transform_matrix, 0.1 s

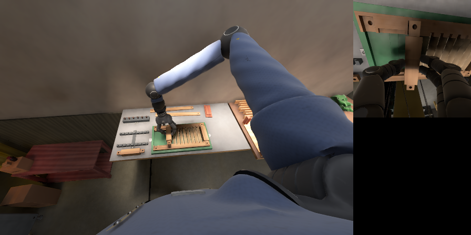R 603 -85 86, -19 -13 -97, -15 -98 16, 31, tips 0 -27 176, 15 27 178, -15 27 178. Base. Head -15 50. Camera 133 -24 837, 61 -16 -77, -26 -97 0
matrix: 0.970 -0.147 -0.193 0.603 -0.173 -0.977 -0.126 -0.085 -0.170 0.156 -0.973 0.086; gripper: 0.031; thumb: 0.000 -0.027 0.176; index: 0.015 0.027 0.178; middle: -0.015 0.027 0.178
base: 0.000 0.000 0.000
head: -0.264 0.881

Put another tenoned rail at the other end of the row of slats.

matrix: 0.970 -0.147 -0.193 0.603 -0.173 -0.977 -0.125 -0.086 -0.170 0.155 -0.973 0.081; gripper: 0.016; thumb: 0.000 -0.003 0.167; index: 0.015 0.008 0.172; middle: -0.015 0.007 0.172
